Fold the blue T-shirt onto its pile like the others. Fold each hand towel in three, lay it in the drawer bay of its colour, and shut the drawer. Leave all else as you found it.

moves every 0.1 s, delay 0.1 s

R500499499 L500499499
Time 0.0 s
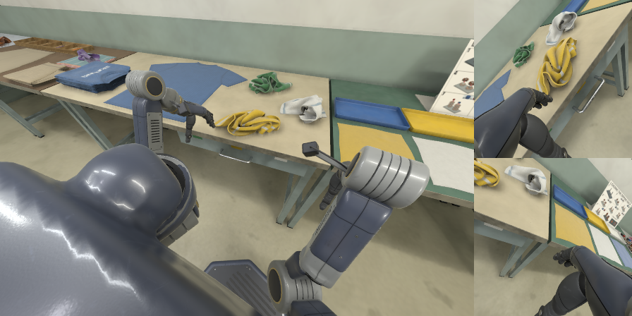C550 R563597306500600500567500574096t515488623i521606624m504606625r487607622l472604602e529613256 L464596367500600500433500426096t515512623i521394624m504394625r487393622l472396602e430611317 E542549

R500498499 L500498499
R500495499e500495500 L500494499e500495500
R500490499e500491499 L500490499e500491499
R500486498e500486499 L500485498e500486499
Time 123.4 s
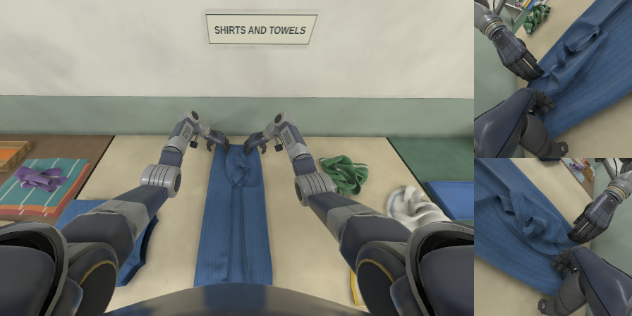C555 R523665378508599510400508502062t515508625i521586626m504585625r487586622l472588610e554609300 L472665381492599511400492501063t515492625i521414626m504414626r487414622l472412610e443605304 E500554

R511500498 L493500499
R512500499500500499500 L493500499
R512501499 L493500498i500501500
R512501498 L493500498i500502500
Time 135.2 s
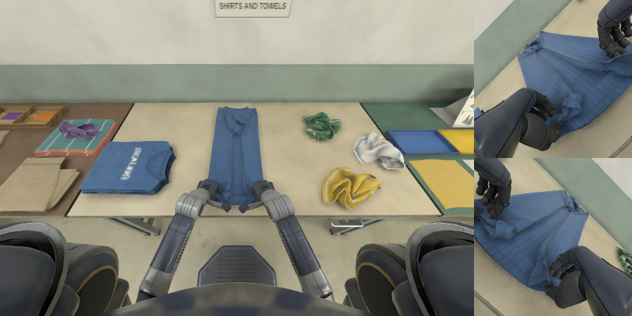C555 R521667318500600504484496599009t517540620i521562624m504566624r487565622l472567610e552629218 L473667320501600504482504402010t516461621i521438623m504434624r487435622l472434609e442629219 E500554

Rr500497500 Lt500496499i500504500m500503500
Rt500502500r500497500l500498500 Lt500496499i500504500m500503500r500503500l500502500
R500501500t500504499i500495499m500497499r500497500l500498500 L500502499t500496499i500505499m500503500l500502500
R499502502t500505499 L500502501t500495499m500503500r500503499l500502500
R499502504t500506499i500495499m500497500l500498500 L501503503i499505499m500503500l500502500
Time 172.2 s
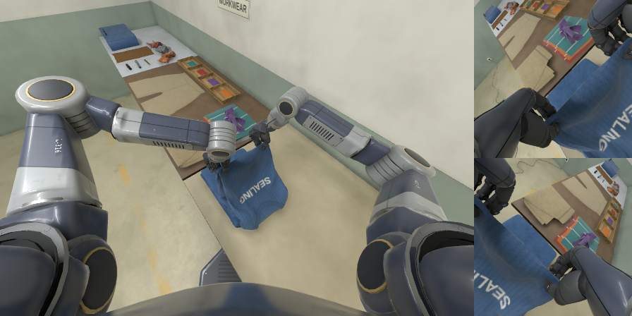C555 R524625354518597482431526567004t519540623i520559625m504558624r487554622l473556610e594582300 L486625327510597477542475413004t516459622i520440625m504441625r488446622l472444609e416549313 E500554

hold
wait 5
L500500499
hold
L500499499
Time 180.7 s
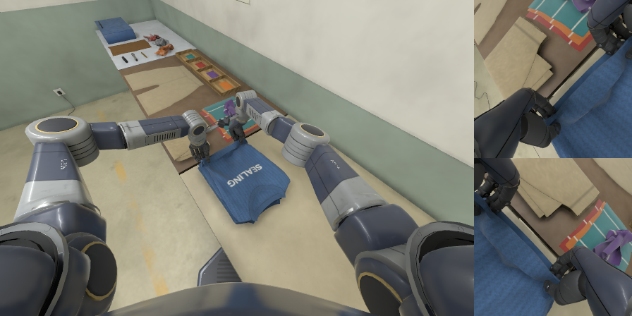C555 R502651382531590469435544562004t519540623i520559625m504558624r487554622l473556610e541579316 L465651355519590460539456419004t516459622i520440625m504441625r488446622l472444609e405566308 E500554

hold
L501500499
Ri500490497 Lt501487495i500510497
Rt497505498i500497499m500503501r500506501l499506501 Lt500496498i500503499m500499500r500494500l500494501
Rt496487501i500511500m500514501r500512501l499514501 Lt499514502i501490501m500487501r500485500l499485501
Rt496475502i500520500m500517501r500522500l500522500 Lt499525502i500481500m500480501r500481500l500476500
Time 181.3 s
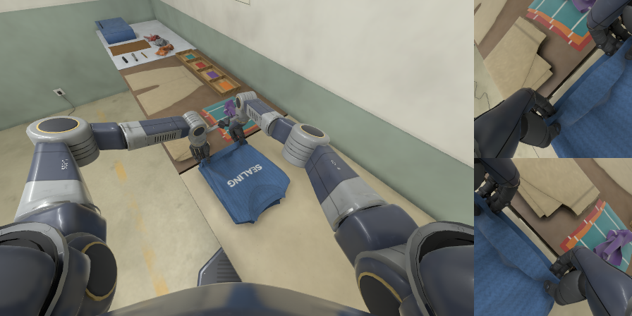C555 R502651382531590469435544562006t518539623i521560625m504560625r487558622l472560610e541579316 L465651355519590460539456419006t516461622i521440625m504439625r487442622l472441610e405566308 E500554

Rt497474501i500520500m500515500r501516499l500516500 Lt499526502i500480500m500483500r500481499
Rt499485500i500511500m500510500r501510499l501511499 Lt500516500i500489499r500488499l501489499
Rr500507499l501506499 Lt500506500i500496500l501496499
Lt500501500r500498500
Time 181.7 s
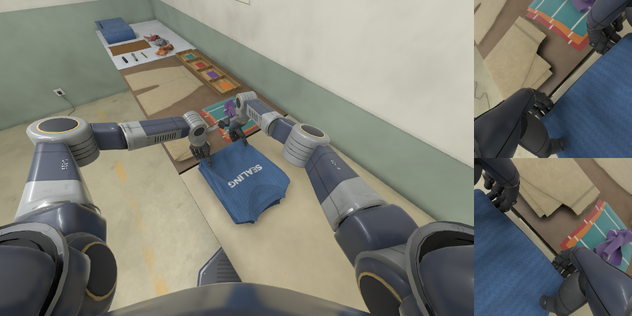C555 R502651382531590469435544562051t515514624i521580625m504579625r488577622l472580610e541579316 L465651355519590460539456419052t515487624i521420625m504420625r487420621l472419610e405566308 E500554

Rm500501500
hold
hold
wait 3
R501489498501500501500 L499490500502500501500
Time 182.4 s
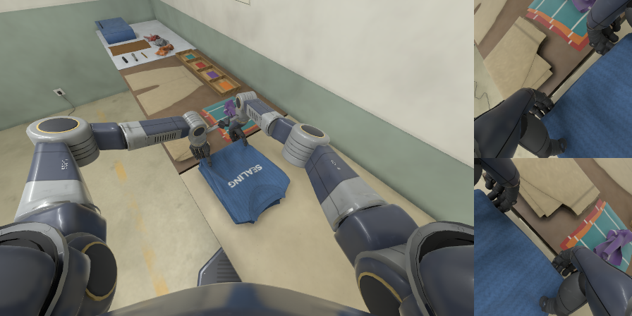C555 R502651382531590469435544562052t515513624i521580625m504580625r487581621l473583609e541579316 L465651355519590460539456419052t515487625i521419625m504420625r487420622l472418609e405566308 E500554

R501478498502500502500 L498479501503500502500i500501500
R502468498504501504500 L499468500505501503500
R504461496506503505500e535491504 L499462498506502504500e495475497
R512461493506507505500 L497461495507504504500e493472495
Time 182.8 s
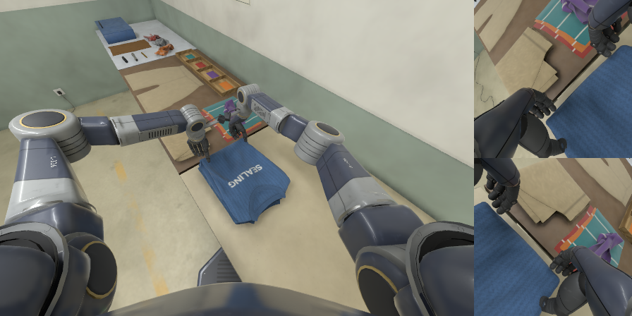C555 R502641382527593473434538565052t515513624i521580625m504580625r487581621l473583609e550578317 L464641356516593466539462416052t515487625i521420625m504420625r487419622l472418609e404561307 E500554

R520465489506511505500 L495465492508506503500e490476491
R527472486506511504500 L494472489507507502500i500499500
R533478483505510504500 L495477486506506502500
R536482482505509504500e545501482 L495481486505505502500
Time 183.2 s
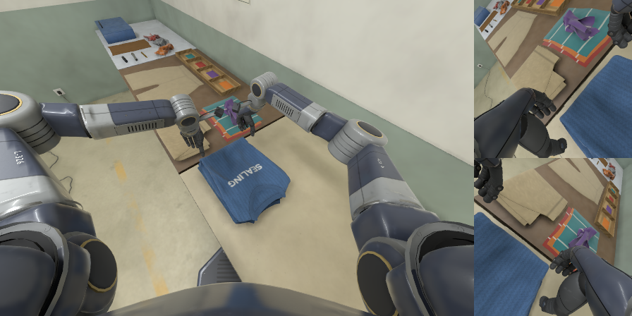C555 R511626378517596480443526578052t515513624i521580625m504580625r487581621l473583609e571575315 L461626353509596475533474409052t515487625i521420625m504420625r487419622l472418609e399550303 E500554

R537487480504508503500e541501479 L496486486505505502500
R537489480503507502500e537504477 L496488486504505501500
R537491480503506502500e534506475 L495490485504504501500
R538492480503505502500e533506473 L494492484504503501500
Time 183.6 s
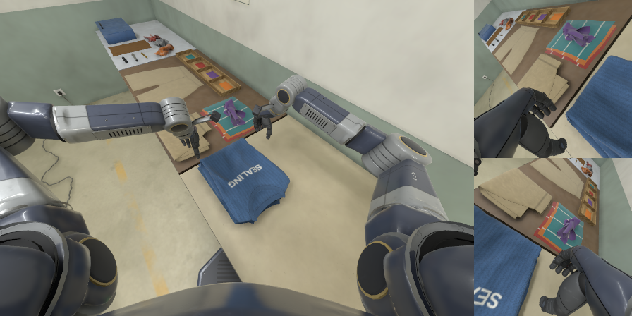C555 R528621370511598485452518586052t515513624i521580625m504580625r487581621l473583609e591577305 L459621347505598482527481405052t515487625i521419625m504420625r487419622l472418609e394545298 E500554

R538493480503505502500e531506471 L495494484504503501500
R539495480502505502500e528507469 L496495483503503501500e491503490
R539495480502505502500e525507467 L496494483503503501500e489510491
R538497480502505502500e522508465 L496496483503503501500e490508491
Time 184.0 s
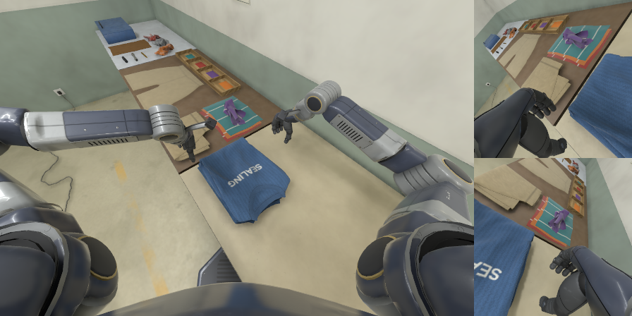C555 R545618361506599489458512590052t515513624i521580625m504580625r487581621l473583609e605580291 L456617340503599488522487403052t515487625i521419625m504420625r487419622l472418609e390542293 E500554

R535498480502505501500e518508466 L496498483503503501500
R529499484502504501500e513506472 L496499486502502501500
R521500488501502501500 L497500490501502501500
R511501494 L498500495
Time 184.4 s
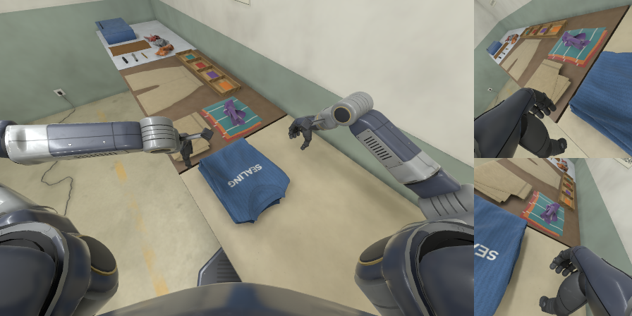C555 R559618354503600492464508593052t515513624i521580625m504580625r487581621l473583609e614584276 L455617334501600492519492402052t515487625i521419625m504420625r487419622l472418609e386544289 E500554

R502500498
hold
R499499499
hold
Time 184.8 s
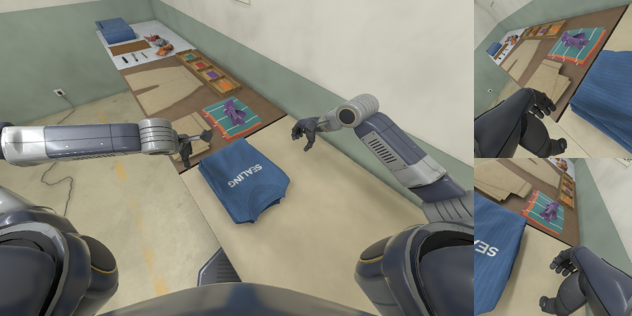C555 R560618353503600492464508593052t515513624i521580625m504580625r487581621l473583609e615584273 L454617334501600492518492402052t515487625i521419625m504420625r487419622l472418609e385544288 E500554

hold
R500499499
R499499500
hold
hold
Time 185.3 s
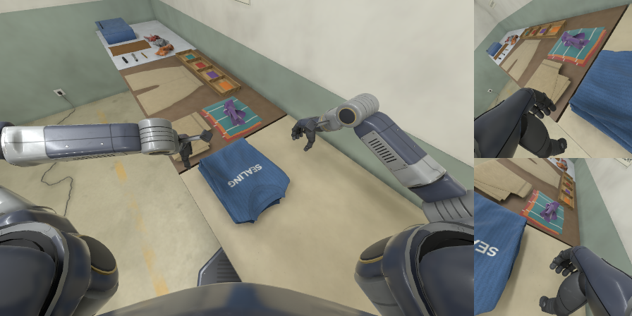C555 R560618353503600492464508593052t515513624i521580625m504580625r487581621l473583609e615584273 L454617334501600492518492402052t515487625i521419625m504420625r487419622l472418609e385544288 E500554

hold
hold
Le499512501
Le496523500
Le497525500
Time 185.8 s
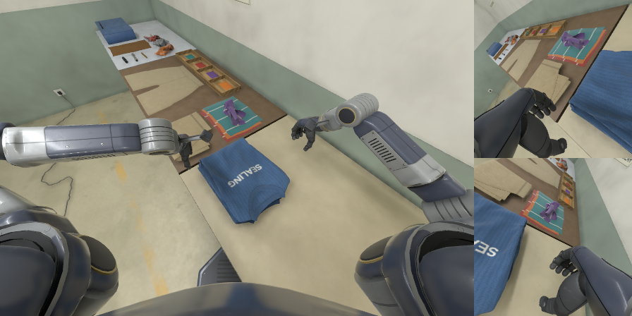C555 R560618354503600492464508593052t515513624i521580625m504580625r487581621l473583609e614584274 L454617334501600492518492402052t515487625i521419625m504420625r487419622l472418609e385546288 E500554

hold
R500500499
hold
hold
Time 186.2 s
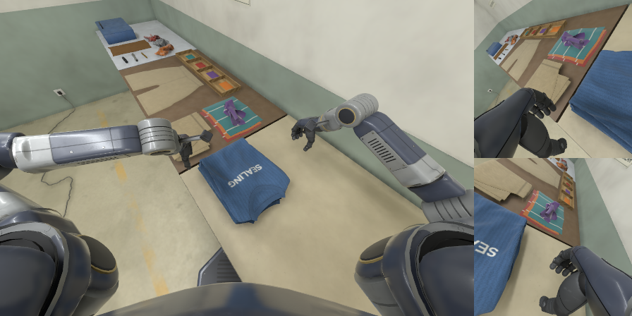C555 R560618353503600492464508593052t515513624i521580625m504580625r487581621l473583609e615584273 L455617334501600492518492402052t515487625i521419625m504420625r487419622l472418609e384552288 E500554

hold
hold
B497499497
B490498492
B483496486
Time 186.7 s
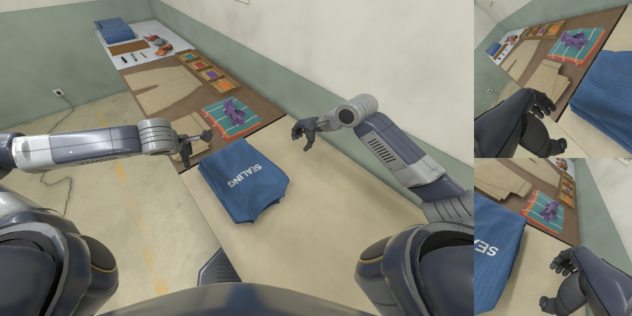C555 R560618353503600492464509593052t515513624i521580625m504580625r487581621l473583609e615584274 L455618333501600491518491402052t515487625i521419625m504420625r487419622l472418609e384552287 E500554

B477495480
B470494474
B464492469
B459491464
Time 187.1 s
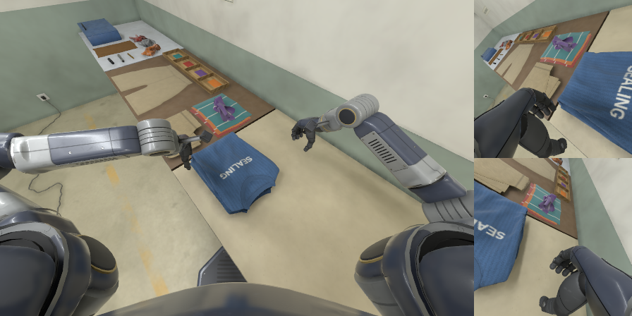C555 R560618353503600492464509593052t515513624i521580625m504580625r487581621l473583609e614584276 L455617333501600492518492402052t515487625i521419625m504420625r487419622l472418609e382552288 E500554

B453491459
B448490455
B444489452
B440489448
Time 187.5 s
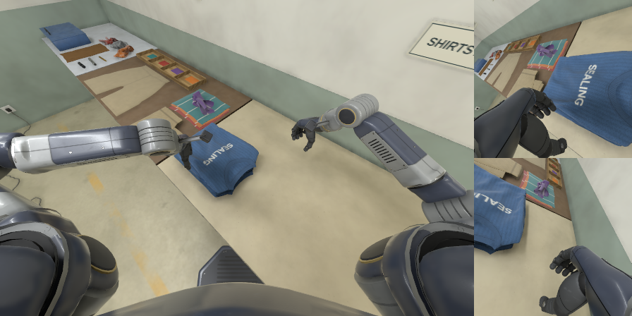C555 R560618353503600492464509593052t515513624i521580625m504580625r487581621l473583609e613584278 L454617333501600491518491402052t515487625i521419625m504420625r487419622l472418609e382552288 E500554

B437488445
B435488443
B433488442
B431487441
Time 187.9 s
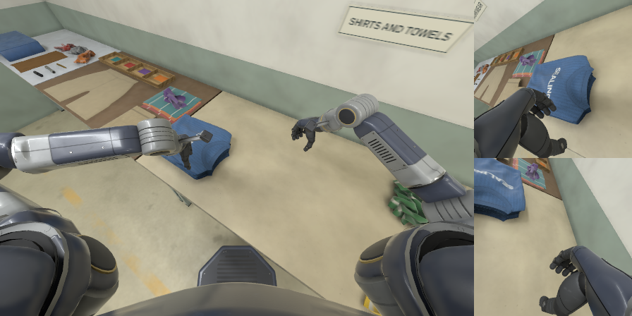C555 R560618353503600492464508593052t515513624i521580625m504580625r487581621l473583609e612584279 L454617333501600492518492402052t515487625i521419625m504420625r487419622l472418609e381552289 E500554

B430487440
B430488440
B432488441
B433488442
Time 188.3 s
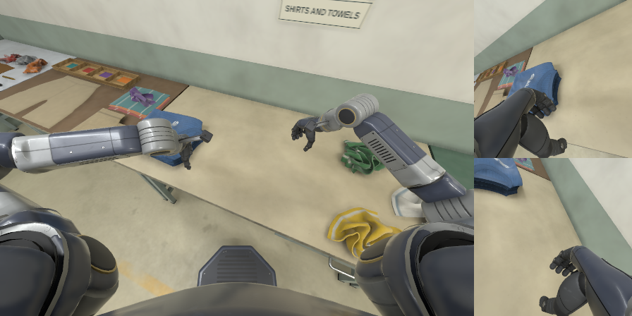C555 R560618353503600492464508593052t515513624i521580625m504580625r487581621l473583609e612584280 L454617334501600492518492402052t515487625i521419625m504420625r487419622l472418609e381552289 E500554

B435488444
B438488446
B442489449
B446490453
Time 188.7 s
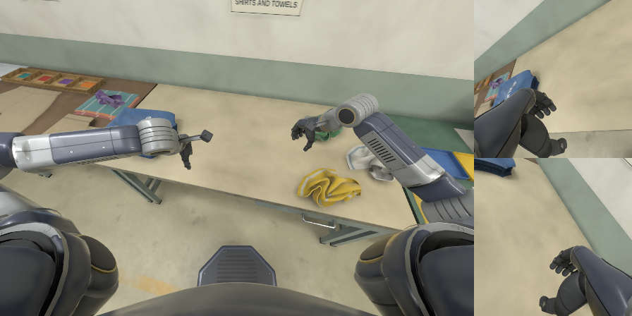C555 R560618354503600492464508593052t515513624i521580625m504580625r487581621l473583609e612584279 L454617334501600492518492402052t515487625i521419625m504420625r487419622l472418609e381552289 E500554

B450490457
B455491461
B461492466
B467493471
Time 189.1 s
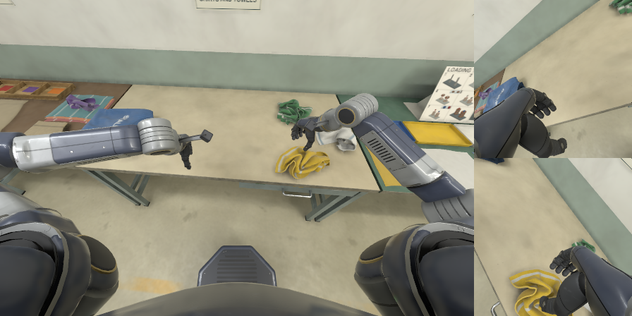C555 R560618354503600492464508593052t515513624i521580625m504580625r487581621l473583609e613585278 L454617334501600492518492402052t515487625i521419625m504420625r487419622l472418609e382552289 E500554

B473494476
B479495482
B486496488
B493498493
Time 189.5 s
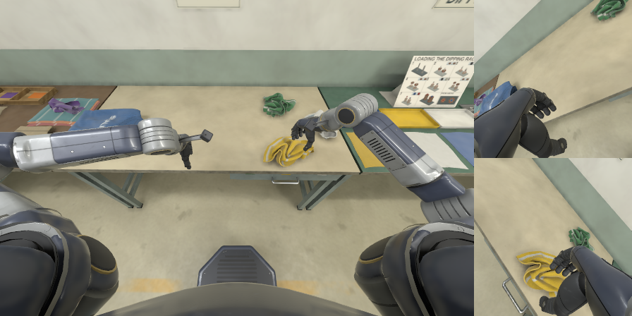C555 R560618354503600492464508593052t515513624i521580625m504580625r487581621l473583609e614585276 L454617334501600492518492402052t515487625i521419625m504420625r487419622l472418609e383552289 E500554

hold
hold
hold
hold
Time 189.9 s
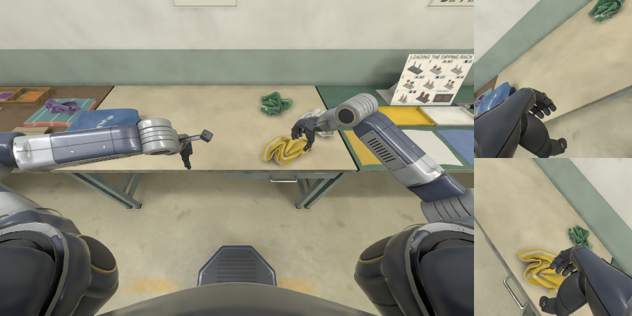C555 R560618354503600492464509593052t515513624i521580625m504580625r487581621l473583609e615584273 L455618334501600491518491402052t515487625i521419625m504420625r487419622l472418609e384552288 E500554

hold
hold
hold
hold
